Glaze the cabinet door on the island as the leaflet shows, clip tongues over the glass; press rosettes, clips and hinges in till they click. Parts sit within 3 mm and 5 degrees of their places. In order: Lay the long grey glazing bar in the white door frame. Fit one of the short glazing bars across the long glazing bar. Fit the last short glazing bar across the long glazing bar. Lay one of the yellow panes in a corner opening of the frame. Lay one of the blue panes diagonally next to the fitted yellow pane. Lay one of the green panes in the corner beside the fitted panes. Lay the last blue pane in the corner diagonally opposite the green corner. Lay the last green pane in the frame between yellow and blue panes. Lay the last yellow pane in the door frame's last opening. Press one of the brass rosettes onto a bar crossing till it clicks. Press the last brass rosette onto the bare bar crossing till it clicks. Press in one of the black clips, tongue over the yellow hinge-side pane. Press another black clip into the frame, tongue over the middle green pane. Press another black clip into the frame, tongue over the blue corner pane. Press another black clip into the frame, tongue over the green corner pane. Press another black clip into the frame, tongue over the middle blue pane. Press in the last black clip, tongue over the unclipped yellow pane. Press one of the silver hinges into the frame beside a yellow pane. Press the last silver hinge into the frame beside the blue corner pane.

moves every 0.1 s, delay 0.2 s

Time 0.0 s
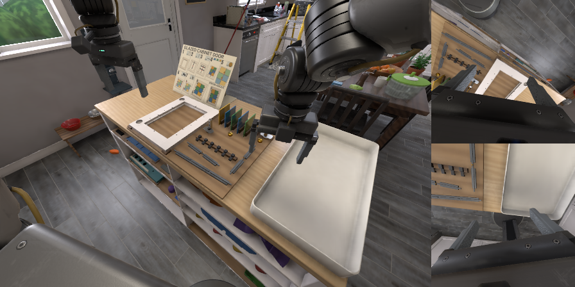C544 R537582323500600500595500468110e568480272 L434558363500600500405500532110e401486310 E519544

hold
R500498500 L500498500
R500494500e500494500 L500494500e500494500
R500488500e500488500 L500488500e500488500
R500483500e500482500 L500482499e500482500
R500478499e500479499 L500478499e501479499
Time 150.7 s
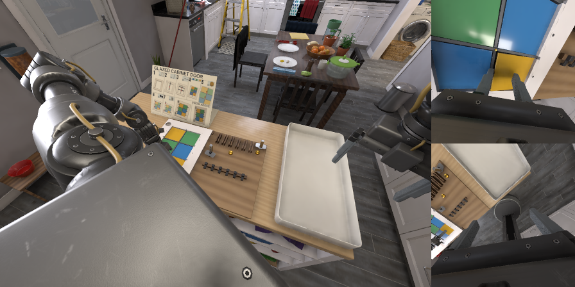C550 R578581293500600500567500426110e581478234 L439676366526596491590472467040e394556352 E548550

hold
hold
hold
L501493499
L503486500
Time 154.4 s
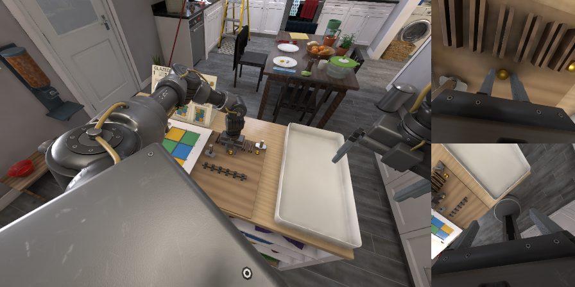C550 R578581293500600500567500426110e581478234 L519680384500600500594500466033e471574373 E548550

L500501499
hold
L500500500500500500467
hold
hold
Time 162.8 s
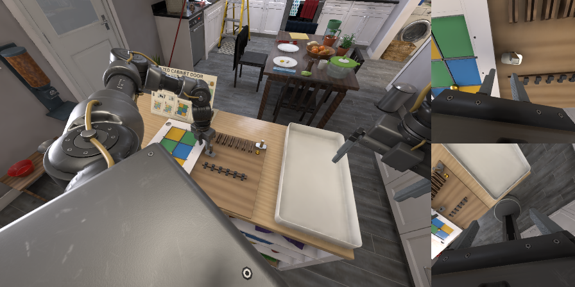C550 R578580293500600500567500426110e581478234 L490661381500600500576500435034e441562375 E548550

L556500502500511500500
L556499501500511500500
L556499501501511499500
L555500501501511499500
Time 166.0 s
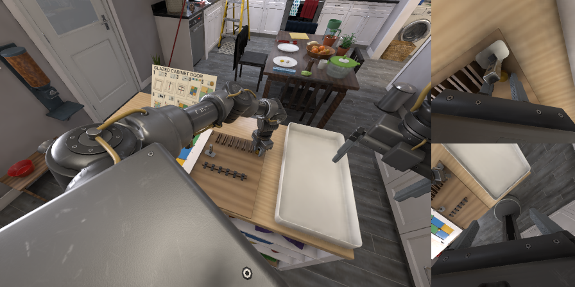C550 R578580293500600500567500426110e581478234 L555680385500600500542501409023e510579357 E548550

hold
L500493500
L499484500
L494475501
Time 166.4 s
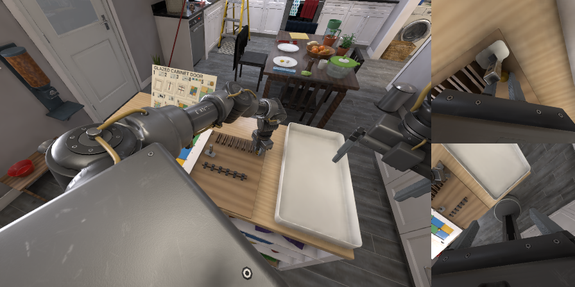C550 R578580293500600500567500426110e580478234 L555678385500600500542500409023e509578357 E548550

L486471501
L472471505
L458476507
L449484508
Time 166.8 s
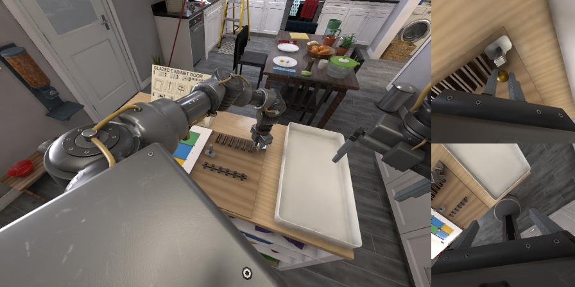C550 R578580293500600500567500426110e580478234 L549668386500600501542501409023e499569366 E548550

L446490508
L446494508
L446496508
L446497508
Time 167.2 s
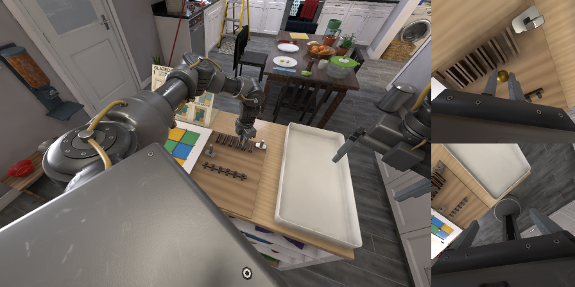C550 R578580293500600500567500426110e581478234 L527663389500600500542500409023e476564374 E548550

L446497508
L446496508
L446496508
L446496508
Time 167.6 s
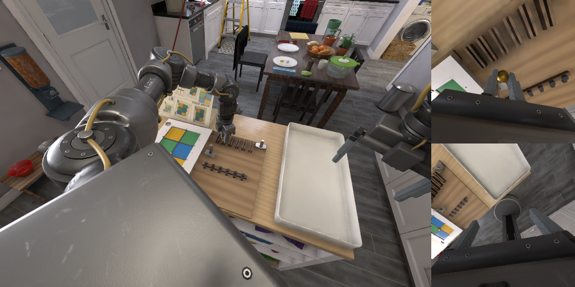C550 R578580293500600500567500426110e581478234 L504662393500600500542500409023e454561376 E548550

L447496508e457491494
L447496508
L447497508
L446498508
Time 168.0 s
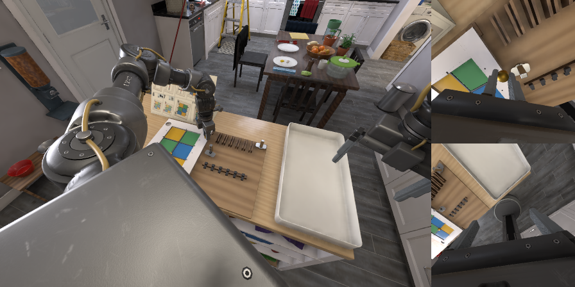C550 R578581293500600500567500426110e581478234 L481660396500600500542500409023e435558374 E548550

L447499508
L448505508
L452512508
L464520506
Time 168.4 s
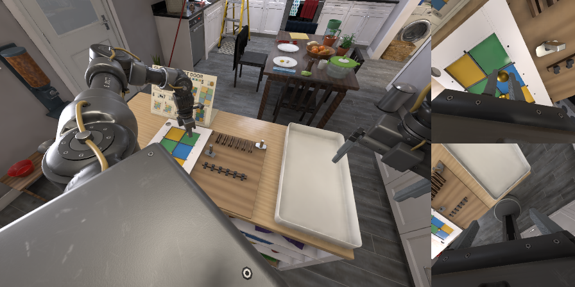C550 R578581293500600500567500426110e581478234 L458661400500600500542500409023e419557368 E548550

L476525504
L487524502
L495520501
L499513500
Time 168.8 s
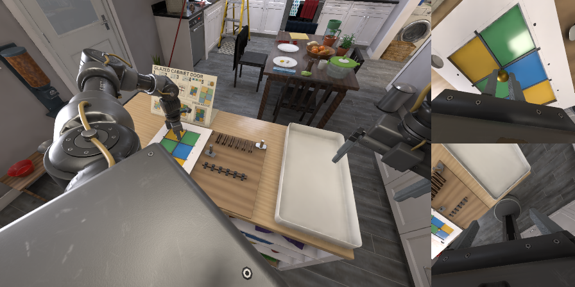C550 R578581293500600500567500426110e581478234 L447670402500600500542500409023e416560367 E548550

L501507500
L500503500
L500502499
hold
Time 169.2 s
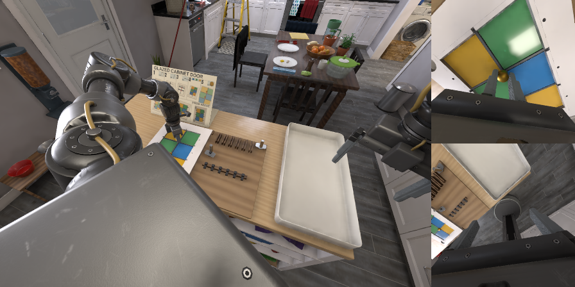C550 R578581293500600500567500426110e581478234 L446674402500600500542500409023e418562367 E548550

hold
hold
hold
L500499500
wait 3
L500501500
L501502500
L501503499
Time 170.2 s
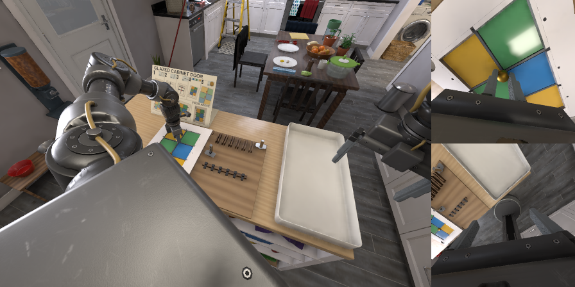C550 R578581293500600500567500426110e581478234 L446675402500600500542500409023e418562367 E548550

L501504499
L500504499
L500504499
L500504500
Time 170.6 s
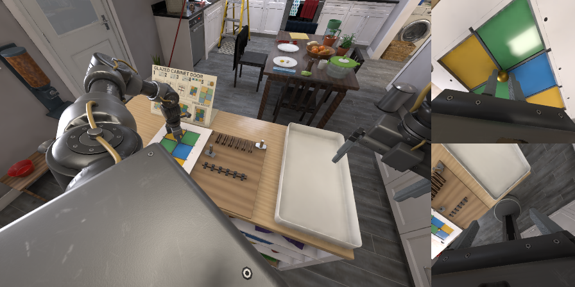C550 R578581293500600500567500426110e581478234 L447676402500600500542500409023e419563368 E548550

L500504500
L500506500
L500507500
L500509500
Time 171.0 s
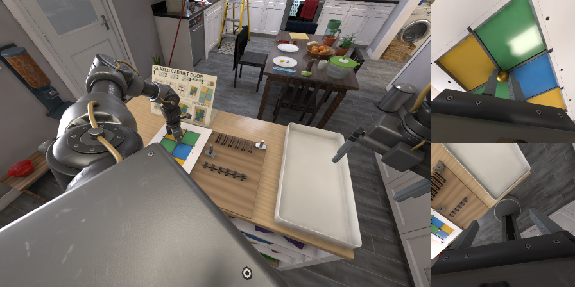C550 R578581293500600500567500426110e581478235 L447677402500600500542500409023e420564368 E548550

L500511500
L500511499
L500501501
hold
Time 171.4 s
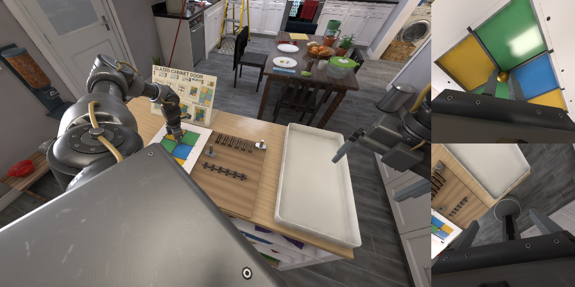C550 R578581294500600500567500426110e581478235 L447678403500600501543501410023e420564369 E548550

hold
hold
L500501500
hold
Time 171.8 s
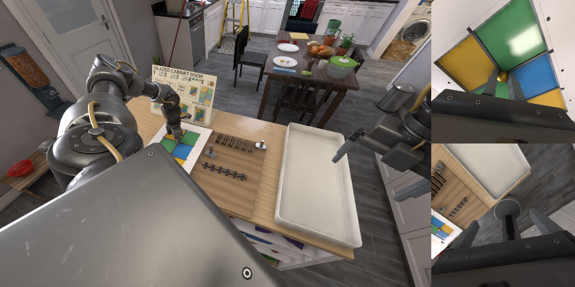C550 R578581293500600500567500426110e581478234 L447678402500600500542500409023e420564368 E548550

hold
hold
L500501500500500500510
L500501500500500500508
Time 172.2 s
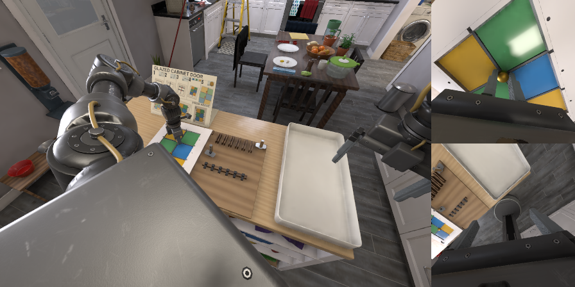C550 R578581293500600500567500426110e581478234 L447678402500600500542500409023e420564368 E548550

hold
hold
hold
hold
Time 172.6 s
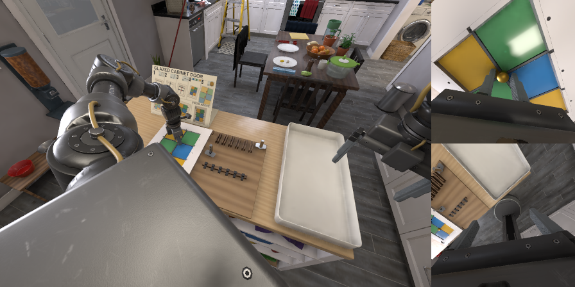C550 R578581293500600500567500426110e581478234 L447678402500600500542500409031e420564368 E548550

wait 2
L500491500
L502482498500499500500
L510481491500494500500
L519486481500489500500
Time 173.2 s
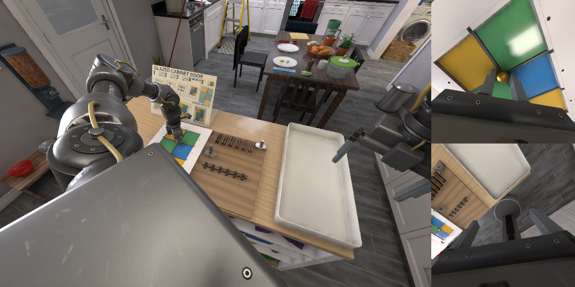C550 R578581293500600500567500426110e581478234 L447675402500600500542500409031e418562367 E548550

L527491474500486500500
L531494471500483500500
L532497470500482500500
L532498470500482500493
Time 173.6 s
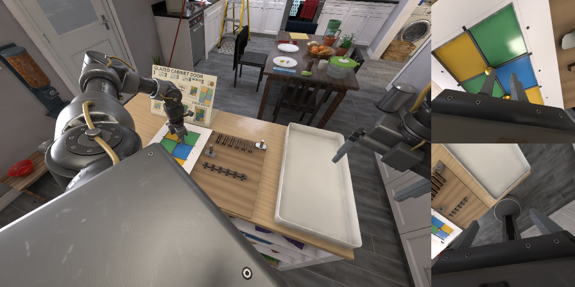C550 R578581293500600500567500426110e581478234 L457670392500600500560501420031e417561367 E548550

L531497470499482500500
L532497470499482499500e517502507
L531498470500482499500
L532499470500482500500
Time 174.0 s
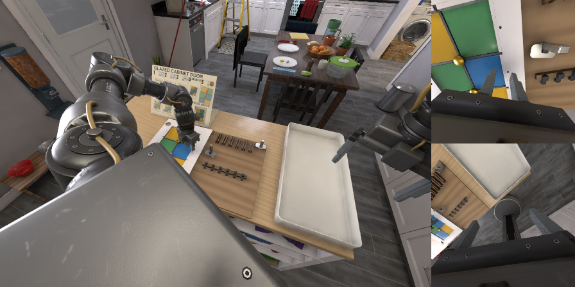C550 R578581293500600500567500426110e581478234 L471669379500600500579500439024e423563369 E548550

L529500472499484500500
L525501476499486500500
L518503482500489500500
L512505487500492500500
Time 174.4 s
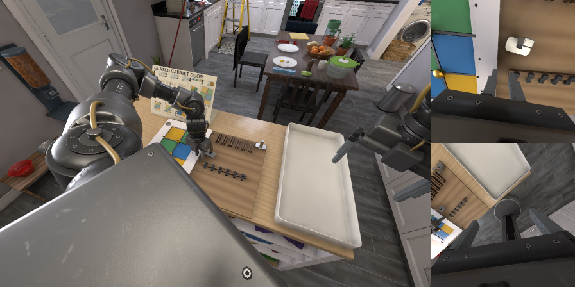C550 R578581293500600500567500426110e581478234 L483669368500600500591500459024e432565372 E548550

L507506494
L502506498
L500504500
L500503500
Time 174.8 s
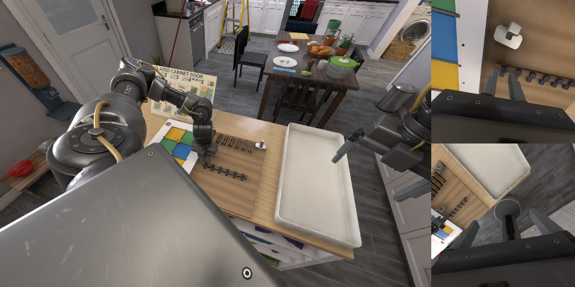C550 R578581293500600500567500426110e581478234 L486671365500600500594500466024e436568373 E548550

L500501500
hold
hold
hold
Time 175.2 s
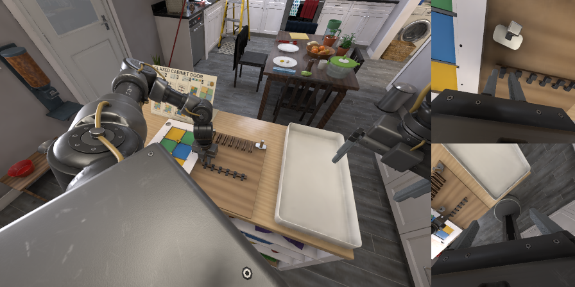C550 R578581293500600500567500426110e581478234 L486672365500600500594500465024e436568373 E548550

L500507500500499500500
L500513501
L500514501
L500511501
hold
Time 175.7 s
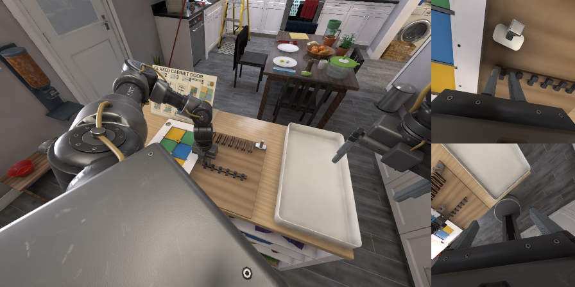C550 R578581293500600500567500426110e581478234 L486675365500600500594500466024e437570373 E548550

L500501500
hold
L500500500500499500476
hold
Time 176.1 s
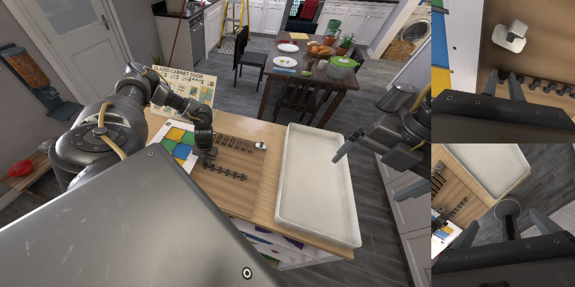C550 R578581293500600500567500426110e581478234 L486678365500600500594500466024e438571373 E548550

L500500500500500500500
hold
hold
hold
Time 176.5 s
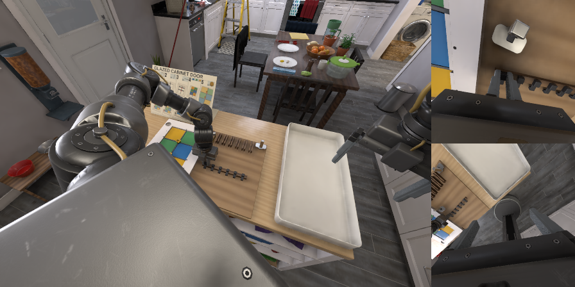C550 R578581293500600500567500426110e581478234 L486678365500600500594500467013e438571372 E548550

L500497499
L500495499e501493502
L500492500e502492502
L500490500e499496500
L500488500e496495500
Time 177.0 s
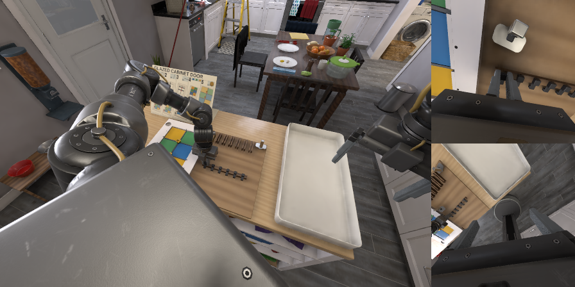C550 R578581293500600500567500426110e581478234 L486676365500600500594500467013e438569373 E548550

L498487501500499500500
L492487508500494500500
L485490515500488500500
L478493520500484500500
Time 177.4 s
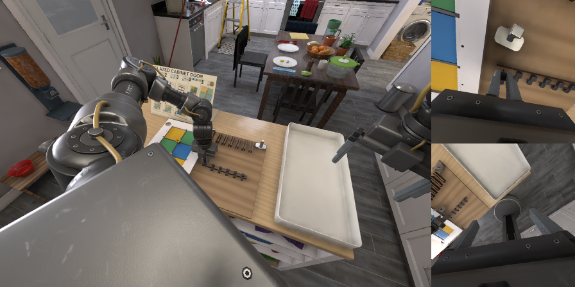C550 R578581293500600500567500426110e581478234 L484670367500600500596500472013e435566373 E548550

L475496522500482500500
L474498524500481500500
L475499524500482500500
L475499524500482500500
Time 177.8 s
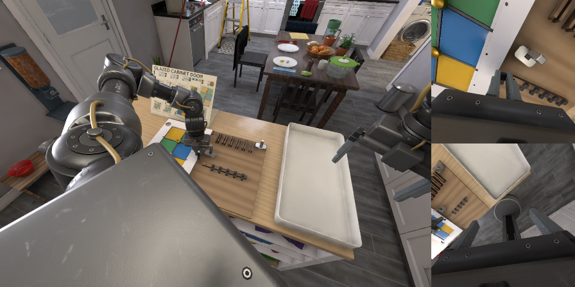C550 R578581293500600500567500426110e581478234 L475668376500600500600500495013e425564370 E548550

L475499524500481500500
L475499524500481500500
L474500523501481501500
L474500523501481501500
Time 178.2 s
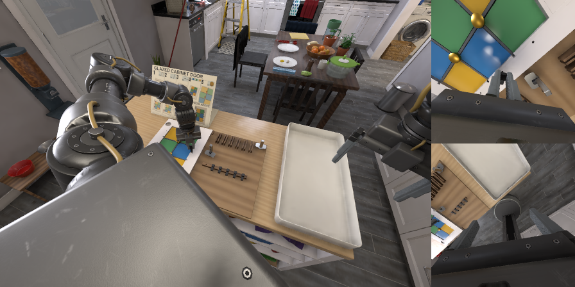C550 R578581293500600500567500426110e581478234 L463668387500600500596500526013e418562367 E548550

L475499524500481500500
L475499524500481500500
L474499524500481500500
L474500524501482500500
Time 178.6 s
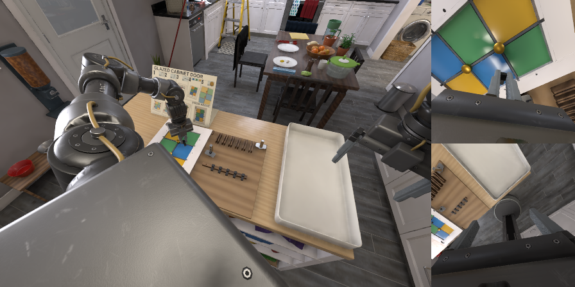C550 R578581293500600500567500426110e581478234 L453668396500600500587500549013e415562366 E548550

L475500524501482500500
L475499523500481500500
L475499523500481500500
L475500524500481500500e507500503
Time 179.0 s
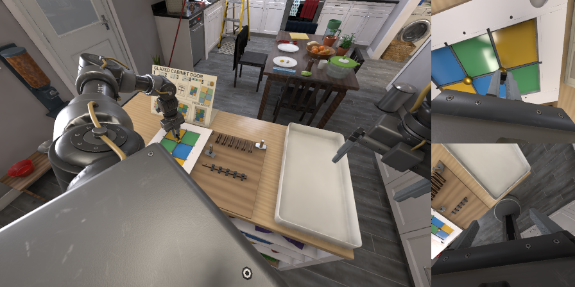C550 R578581293500600500567500426110e581478234 L442668406500600500570500571013e414562365 E548550

L475501524500481500500
L476501524501482501500
L477503521501483501500
L481505517500486500500
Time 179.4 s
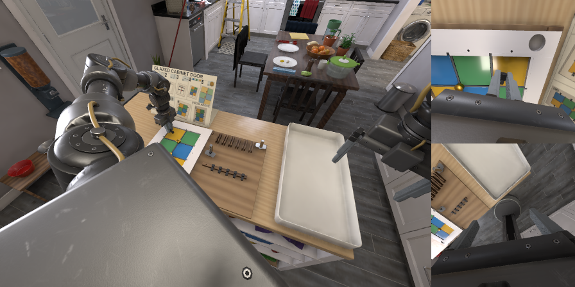C550 R578581293500600500567500426110e581478234 L432668417500600500548500588013e418563367 E548550

L487507512500491500500
L494507506
L498506502
L500504500500499500500
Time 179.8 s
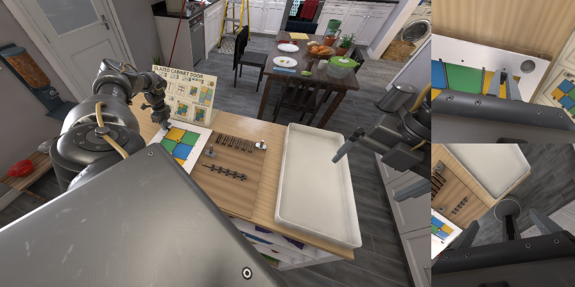C550 R578581293500600500567500426110e581478234 L426671422500600500535500594013e423568369 E548550

hold
hold
hold
hold
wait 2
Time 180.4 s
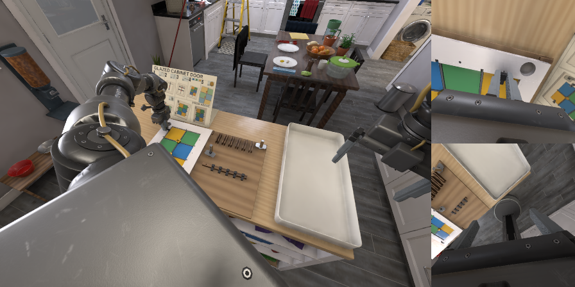C550 R578581293500600500567500426110e581478234 L426672422500600500534500594013e424569369 E548550

hold
L500501500
L499502500
L499503500
L500504500
L501505500
L501505500
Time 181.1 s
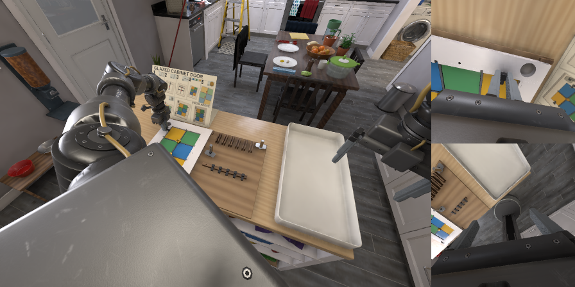C550 R578581293500600500567500426110e581478234 L425673422500600500534500594013e425570369 E548550

L500506500
L500506500
L500505500
L500507500
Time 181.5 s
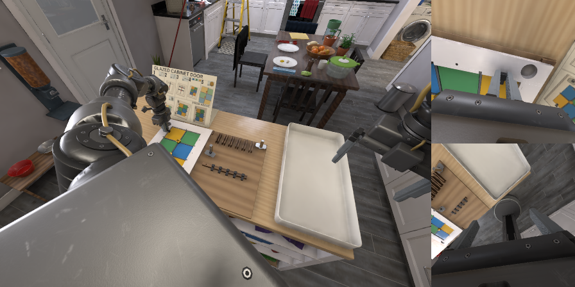C550 R578581293500600500567500426110e581478234 L426675422500600500534500594013e427572369 E548550

L500509500
L500511500
L500512500
L499502502500500500500
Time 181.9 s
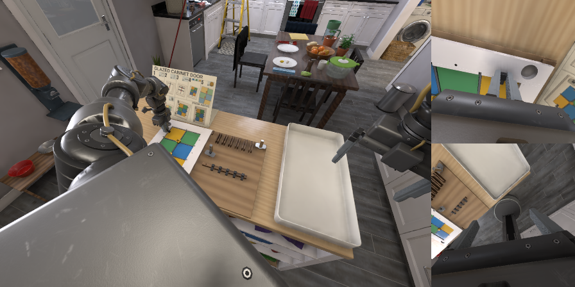C550 R578581294500600500567500426110e580478235 L425676423500600501534499594013e427573370 E548550

L500502501
hold
hold
hold
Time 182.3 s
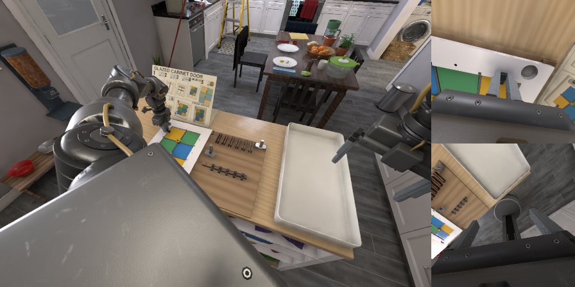C550 R578581293500600500567500426110e581478234 L426676423501600500534500594013e426572369 E548550

hold
L500501500
L500501499500501501511
hold
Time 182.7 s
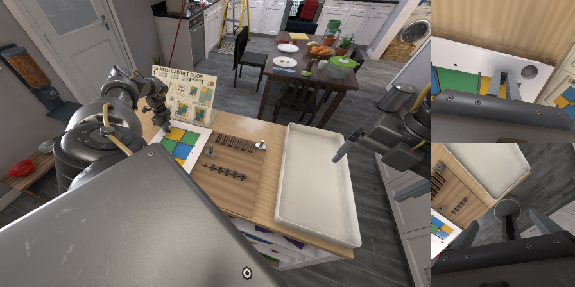C550 R578581293500600500567500426110e581478234 L425676423500600500534500594013e426572369 E548550

L500500500500500500500
hold
hold
hold
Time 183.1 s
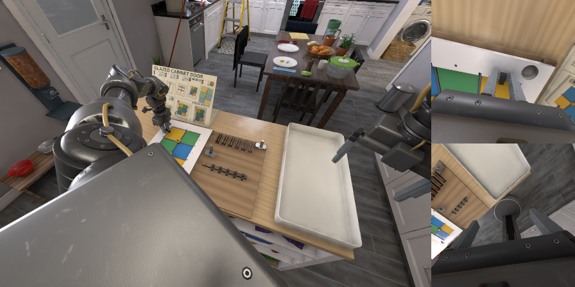C550 R578581293500600500567500426110e581478234 L425676422500600500534500594024e426572369 E548550

L500493500
L502486498500501500500
L509484491500506500500
L518488484500512500500
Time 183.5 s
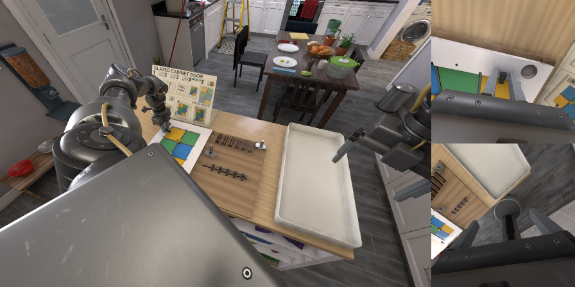C550 R578581293500600500567500426110e581478234 L426673422500600500535500594024e424570369 E548550

L525492478500516500500
L529495475500518500500
L530497474500519500500
L529499474499519500500
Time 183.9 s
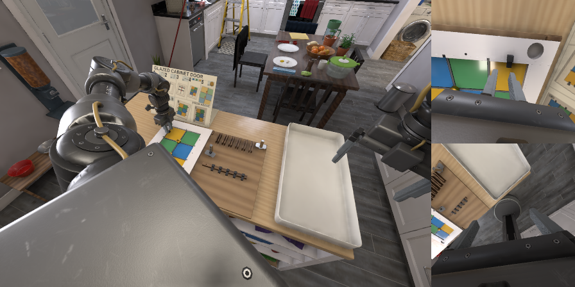C550 R578581293500600500567500426110e581478234 L435669414500600501554499584024e417564367 E548550

L529499474499519500500
L530499474500519500500
L530499474500519500500
L530499474499519500500
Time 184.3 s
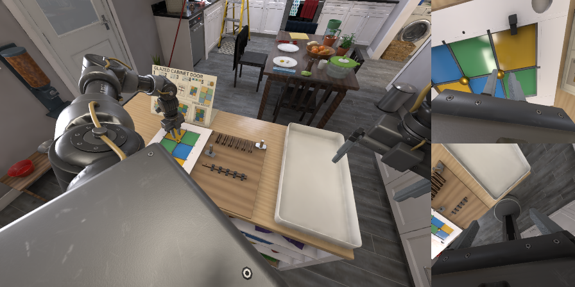C550 R578581293500600500567500426110e581478234 L448669403500600501575500566024e416562366 E548550

L530499474499519500500
L530499474500519499500e508499504
L529499474500519499500e510498505
L529499474500519500500
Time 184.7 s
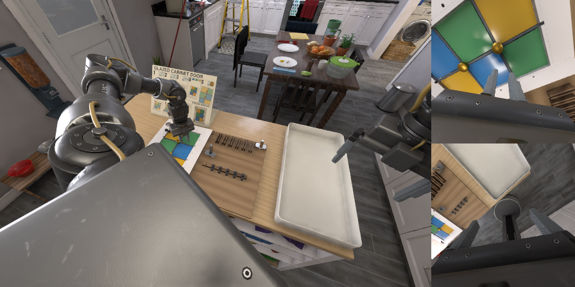C550 R578581293500600500567500426110e581478234 L462669390500600500592500539024e418563367 E548550

L529499474500519500500
L530499474500519500500
L530499474499519500500
L530499474499519500500
